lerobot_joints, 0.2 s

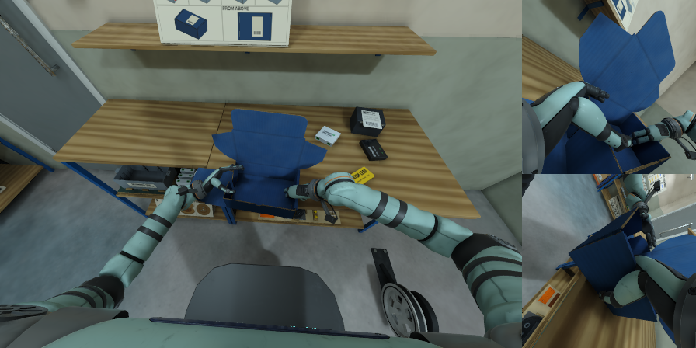R joints 35 48 -52 115 62 -58 -7, 418 -96 800, 33 -5 -94, 16 99 0, 6, tips 10 30 103, 17 48 103, 3 49 104. L joints 10 27 -16 90 140 -53 2, 435 106 870, -16 -99 2, -98 16 -8, 80, tips 13 4 103, 18 -87 105, 3 -90 105. Torso joints 249. Base. Head 3 49. Camera 125 5 1364, 56 4 -83, 6 -100 -1
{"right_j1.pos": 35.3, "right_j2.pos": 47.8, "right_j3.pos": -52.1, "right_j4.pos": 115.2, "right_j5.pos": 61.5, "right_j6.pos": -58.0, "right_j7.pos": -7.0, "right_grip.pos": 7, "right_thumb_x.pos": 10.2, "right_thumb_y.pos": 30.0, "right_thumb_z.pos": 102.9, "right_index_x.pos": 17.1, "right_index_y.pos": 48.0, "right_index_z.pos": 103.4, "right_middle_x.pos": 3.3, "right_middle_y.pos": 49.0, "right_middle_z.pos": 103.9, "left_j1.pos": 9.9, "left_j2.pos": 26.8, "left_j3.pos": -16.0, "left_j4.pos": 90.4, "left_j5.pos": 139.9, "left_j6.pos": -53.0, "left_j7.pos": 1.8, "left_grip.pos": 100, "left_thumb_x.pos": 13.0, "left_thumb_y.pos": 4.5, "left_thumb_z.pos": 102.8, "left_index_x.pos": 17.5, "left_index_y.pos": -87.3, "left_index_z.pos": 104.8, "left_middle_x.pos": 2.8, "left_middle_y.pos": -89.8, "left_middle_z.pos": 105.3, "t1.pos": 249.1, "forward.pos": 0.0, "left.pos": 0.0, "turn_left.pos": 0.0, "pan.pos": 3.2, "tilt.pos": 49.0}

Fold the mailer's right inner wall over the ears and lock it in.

{"right_j1.pos": 35.1, "right_j2.pos": 48.2, "right_j3.pos": -51.8, "right_j4.pos": 116.2, "right_j5.pos": 60.6, "right_j6.pos": -58.0, "right_j7.pos": -6.8, "right_grip.pos": 0, "right_thumb_x.pos": 14.3, "right_thumb_y.pos": 44.6, "right_thumb_z.pos": 97.9, "right_index_x.pos": 17.1, "right_index_y.pos": 42.1, "right_index_z.pos": 101.4, "right_middle_x.pos": 3.3, "right_middle_y.pos": 45.9, "right_middle_z.pos": 102.8, "left_j1.pos": 10.5, "left_j2.pos": 32.5, "left_j3.pos": -16.1, "left_j4.pos": 96.4, "left_j5.pos": 136.9, "left_j6.pos": -51.4, "left_j7.pos": 5.2, "left_grip.pos": 91, "left_thumb_x.pos": 12.5, "left_thumb_y.pos": 2.1, "left_thumb_z.pos": 105.8, "left_index_x.pos": 17.5, "left_index_y.pos": -82.4, "left_index_z.pos": 105.8, "left_middle_x.pos": 2.7, "left_middle_y.pos": -84.6, "left_middle_z.pos": 105.3, "t1.pos": 248.5, "forward.pos": 0.1, "left.pos": -0.1, "turn_left.pos": 0.0, "pan.pos": 3.2, "tilt.pos": 49.0}
